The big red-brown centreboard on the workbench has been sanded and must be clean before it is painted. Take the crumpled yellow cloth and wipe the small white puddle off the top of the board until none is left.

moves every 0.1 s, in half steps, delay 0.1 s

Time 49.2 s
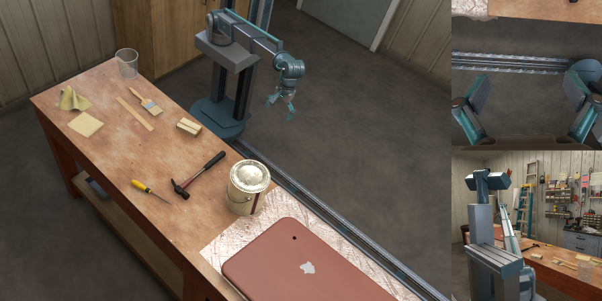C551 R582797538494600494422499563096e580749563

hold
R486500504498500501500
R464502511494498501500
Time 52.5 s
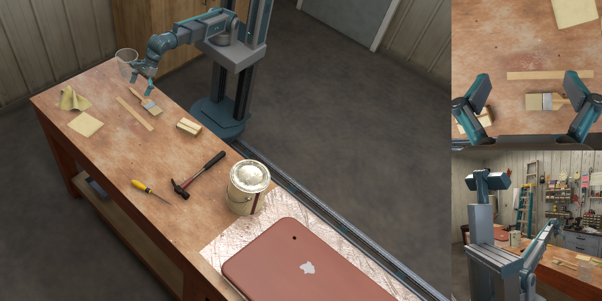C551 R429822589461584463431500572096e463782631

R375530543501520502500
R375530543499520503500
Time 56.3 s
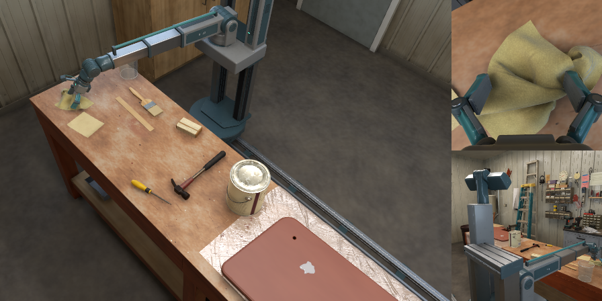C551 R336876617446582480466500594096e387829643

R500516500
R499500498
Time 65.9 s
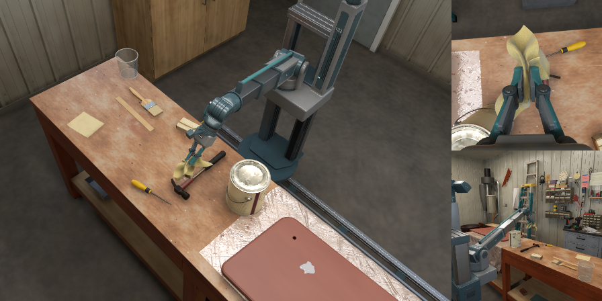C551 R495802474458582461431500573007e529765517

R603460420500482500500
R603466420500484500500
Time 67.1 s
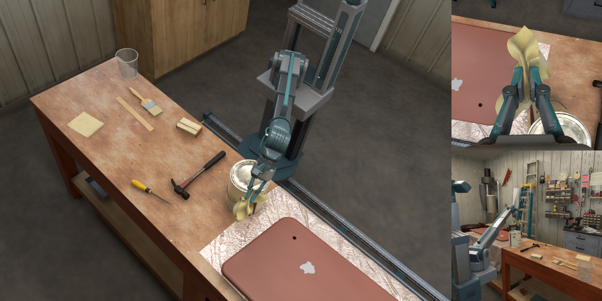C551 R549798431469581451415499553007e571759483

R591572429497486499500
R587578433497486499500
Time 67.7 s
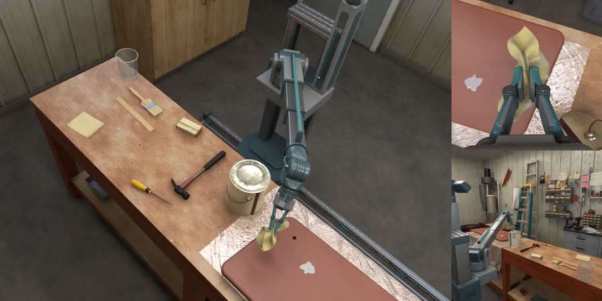C551 R572819413475580446409500542007e588777469

R569600447
R564606451498494501500
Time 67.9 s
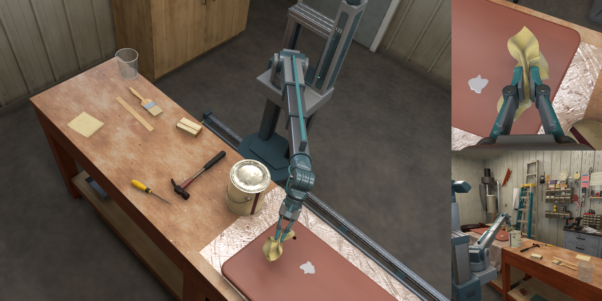C551 R578827408477580445408500539007e593785465

R560608453
R552610458500496500500
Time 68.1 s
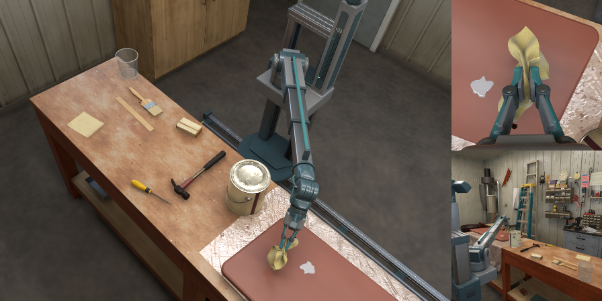C551 R584836404477580444407500538007e598793461

R544604466500496500500
R533586475
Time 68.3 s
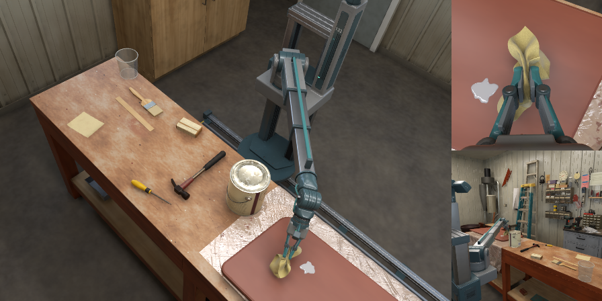C551 R588846400478580444407500537007e602802458

R523564484
R513536490500498500500
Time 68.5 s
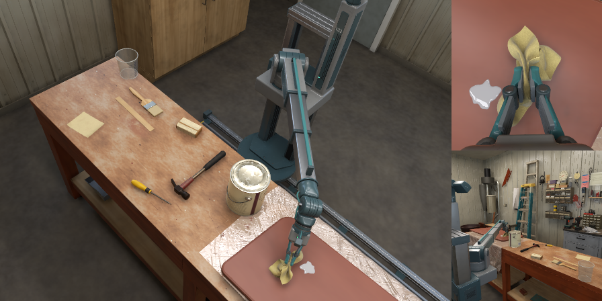C551 R591853398478580444407500536007e605809455

hold
R502504499
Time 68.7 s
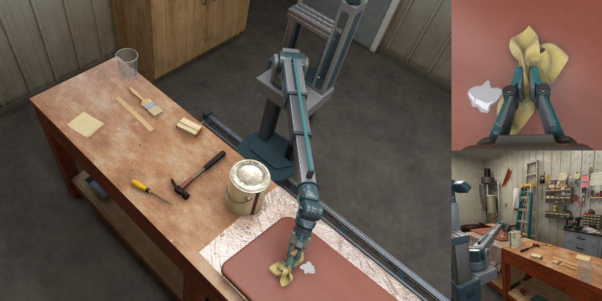C551 R592856397478580444407500536007e606813454

hold
hold
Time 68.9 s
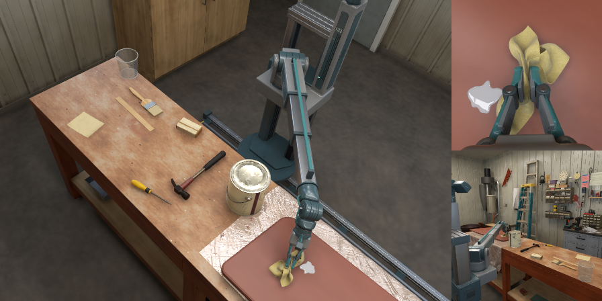C551 R592857397478580444407500536007e606813454

hold
hold
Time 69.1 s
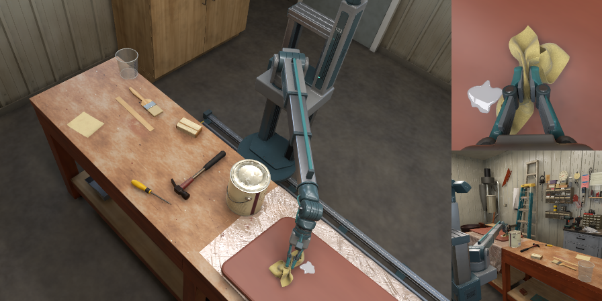C551 R592857397478580444407500536007e606813454

hold
R506500500500498500500
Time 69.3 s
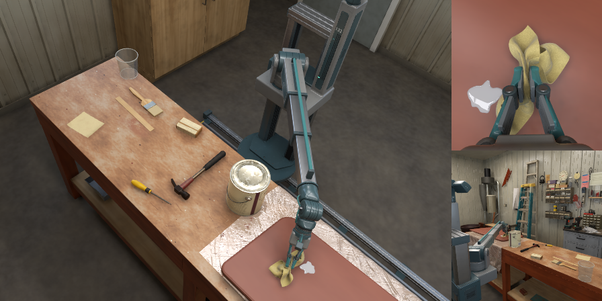C551 R592857397478580444407500535007e606813454

R523502497499496498500
R544502497499494498500
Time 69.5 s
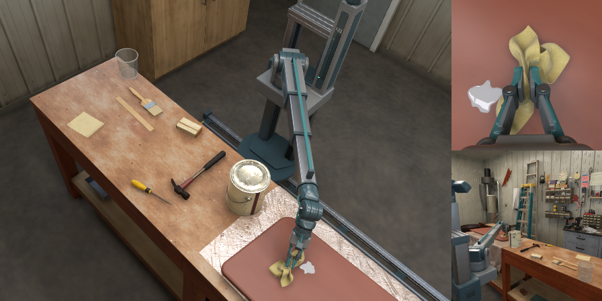C551 R593857397479580443406500535007e606813454

R563502495500494500500
R573502493500492500500
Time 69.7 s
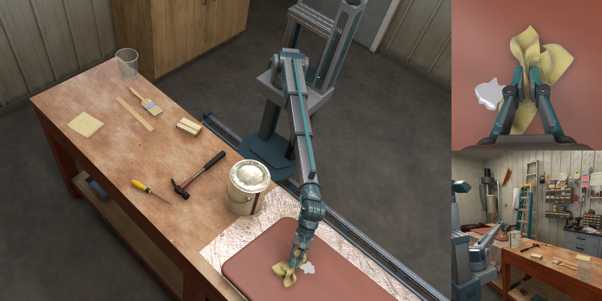C551 R597857397480580443406500533007e608814454

R578502493500492500500
R581502492500490500500
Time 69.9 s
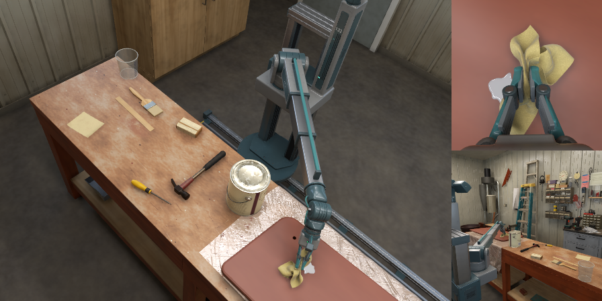C551 R602857397481580443405500532007e613814454

R582502494500490500500
R582502494500490500500
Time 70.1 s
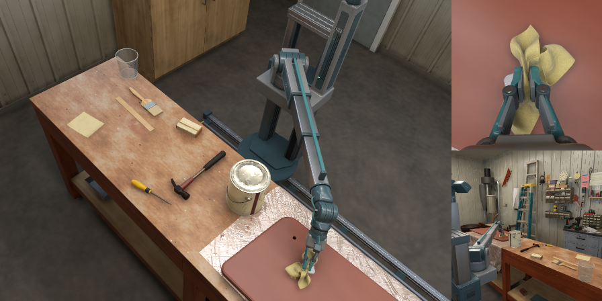C551 R610857396483580442404500529007e619814454

R583502495500490500500
R582502498500490500500
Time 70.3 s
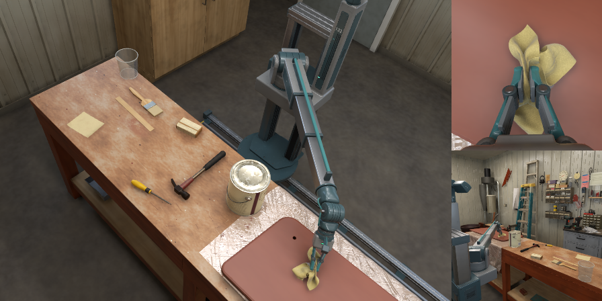C551 R617858395484580442403500526007e624814453

R581502502499490498500
R571502509499490498500
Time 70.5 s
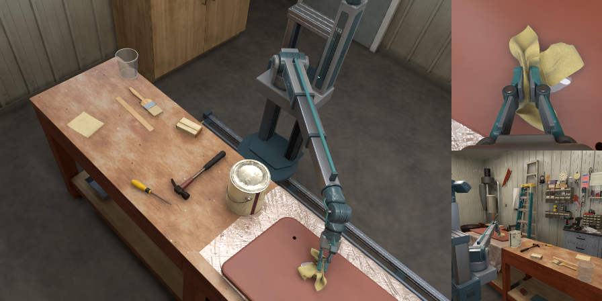C551 R623858395485580441403500524007e630814453

R551502522
R521502530500498500500
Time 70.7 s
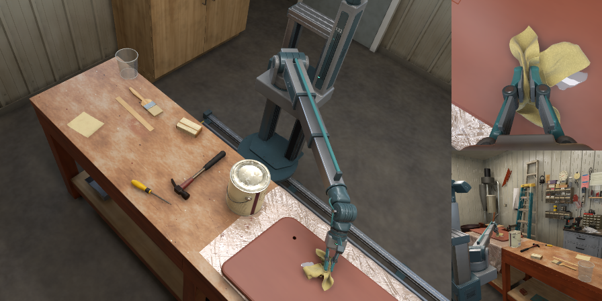C551 R631858396488579440402501521007e635814454

R483502531
R452502525502504499500
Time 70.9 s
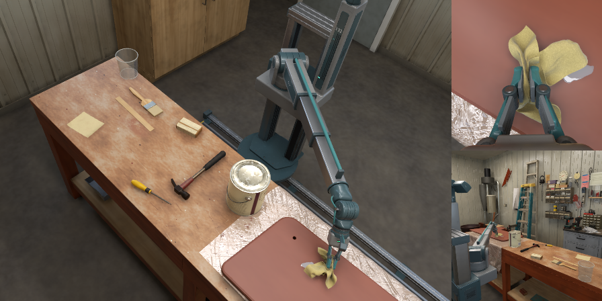C551 R633858398488579440402501520007e637815457

R430502514502506499500
R421502508500508500500
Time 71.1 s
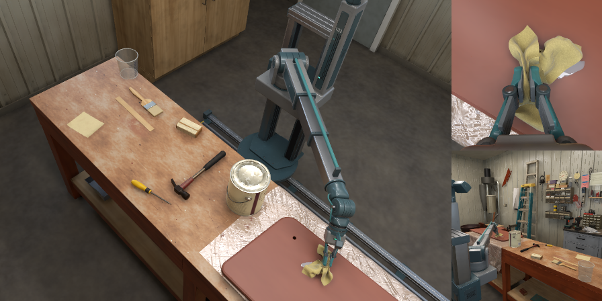C551 R628858401487580441402501522007e635815459

R419504504500510500500
R418504502500510500500
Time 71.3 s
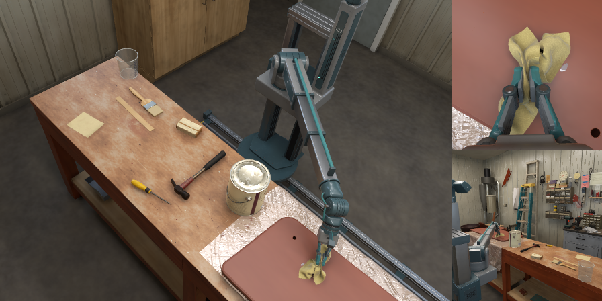C551 R621858401486580441403501524007e629815460

R418502500500510500500
R418502500500510500500
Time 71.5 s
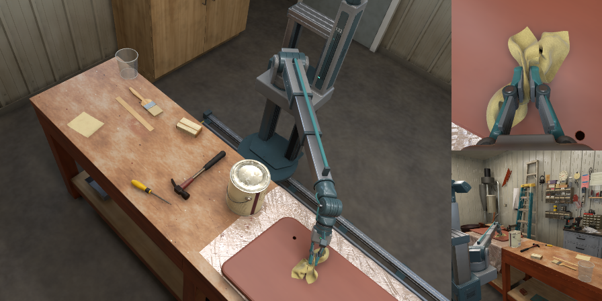C551 R614859401484580442404501527007e624815460

R417502498501510502500
R419502498501508502500
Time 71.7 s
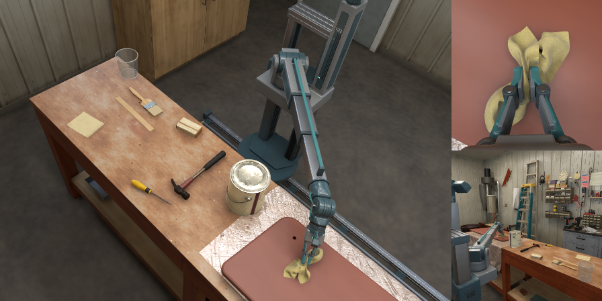C551 R608859402483580442404501529007e618815459

R419502498500508500500
R428490498500508500500
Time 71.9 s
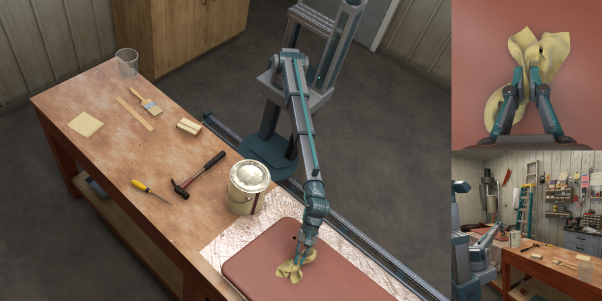C551 R601859401481580443405500532007e613815459

R444464500
R460436504
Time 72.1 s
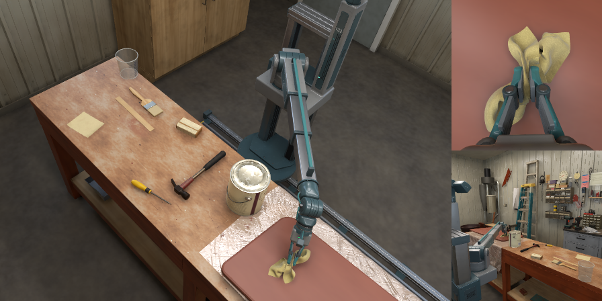C551 R595858401480580443406501534007e607815459

R470416511
R468410518
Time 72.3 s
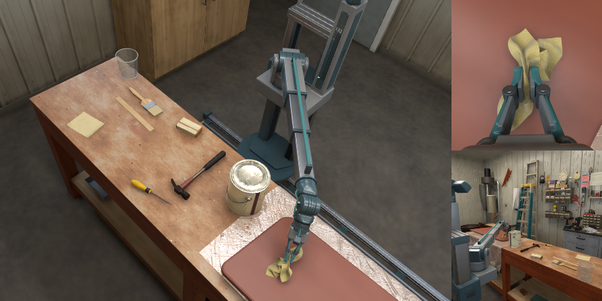C551 R590852402479580443406501535007e604811458

R466410523
R464410528500502500500
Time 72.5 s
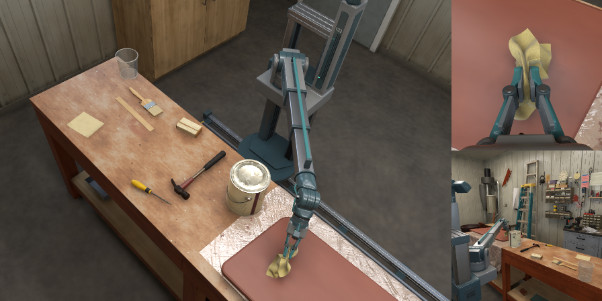C551 R587844403479580443406500535007e602804460

R464412533500504500500
R463414535500506500500
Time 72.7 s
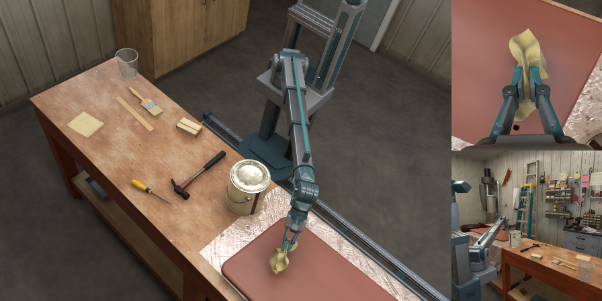C551 R584836406479580444407501536007e599797462

R460416539502508499500
R459418541502508499500
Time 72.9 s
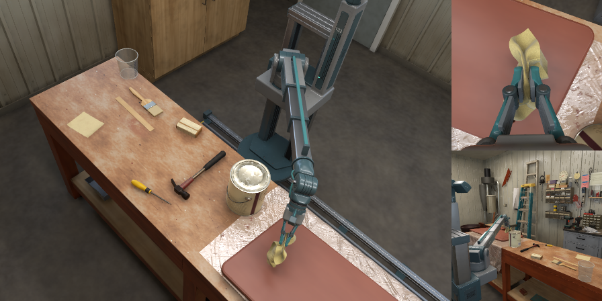C551 R581829409478580444407501538007e597790464

R460420543502508499500
R463424542502506499500
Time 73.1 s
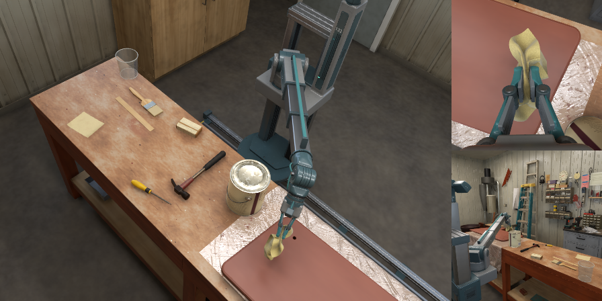C551 R577821412477580445408501540007e594783467

R466432538502506499500
R472448531
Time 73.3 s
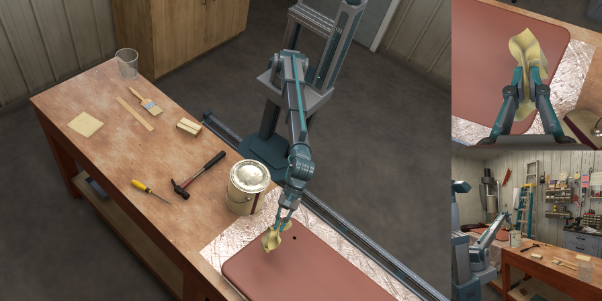C551 R574815416476581446409501542007e592777470

R484468518
R494488507501502502500
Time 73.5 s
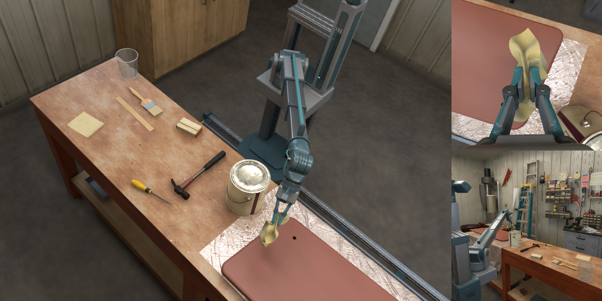C551 R572811418476581446410501543007e590772473

hold
hold
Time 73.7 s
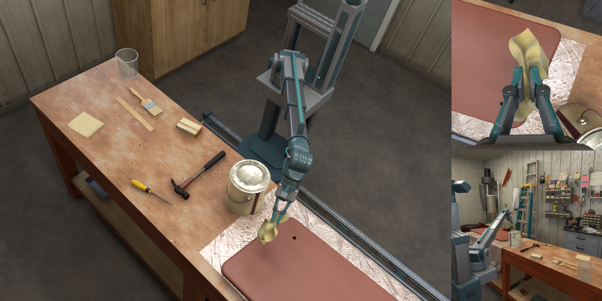C551 R571810419475581447410500543007e589771473

hold
hold
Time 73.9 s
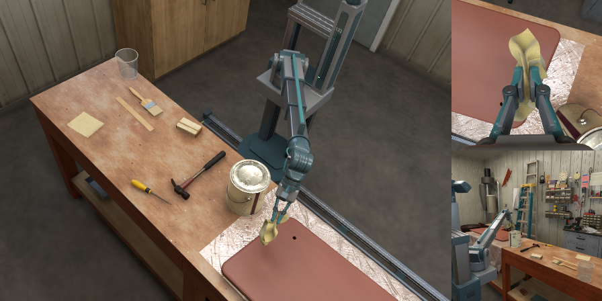C551 R571810419474581447410500543007e589771473

hold
hold
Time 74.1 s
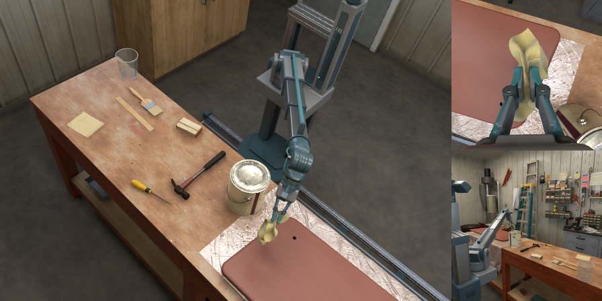C551 R571810419474581447410500543007e589771473

hold
hold
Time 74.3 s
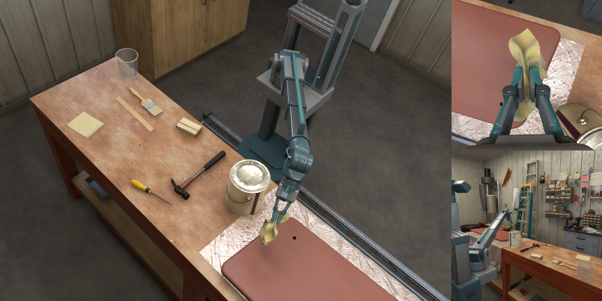C551 R571810419474581447410500543007e590771473

R486480513
R470460526500502500500
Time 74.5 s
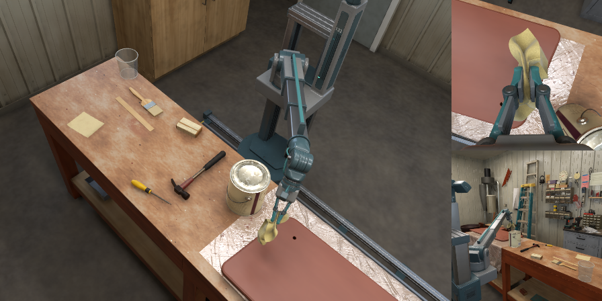C551 R571810419474581447410500543007e590771473

R446438547500506500500
R428432561
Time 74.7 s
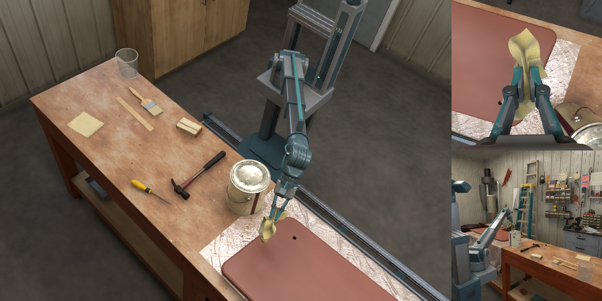C551 R568805422474581447410500544007e588768475

R412438574502508499500
R404448580502508499500
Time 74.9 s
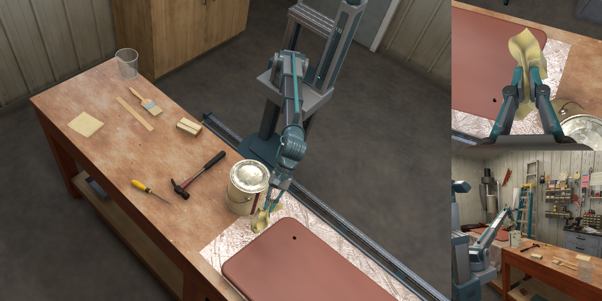C551 R562799427473581448411500546007e583763479

R400466586502512499500
R396478588500516500500
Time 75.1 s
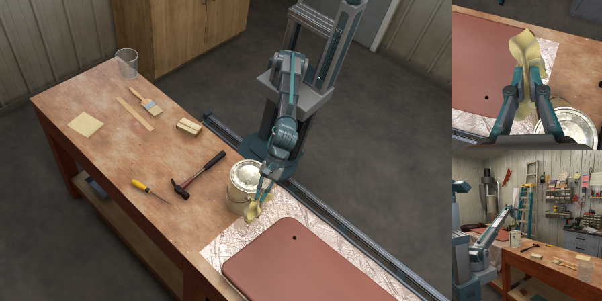C551 R553795434472581449412500548007e577759485

R395490590502518499500
R393496591502518499500
